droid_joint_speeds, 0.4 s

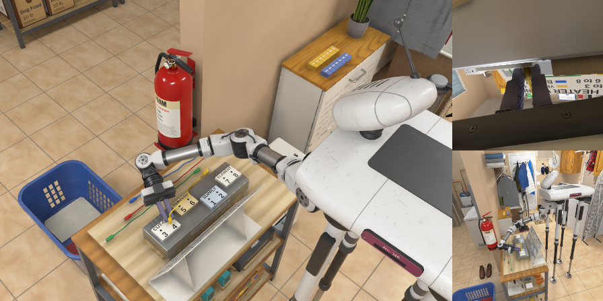R joints 19 72 -98 69 153 -102 73, 603 264 905, -92 36 -17, -37 -93 -1, 11. Torso joints 670. Base. Camera -28 785 2175, 41 -52 -75, -74 -67 6

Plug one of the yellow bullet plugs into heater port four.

[0.00, 0.00, 0.00, 0.00, 0.00, 0.00, 0.00, 1.00, 0.000, 0.000, 0.000, 0.000]
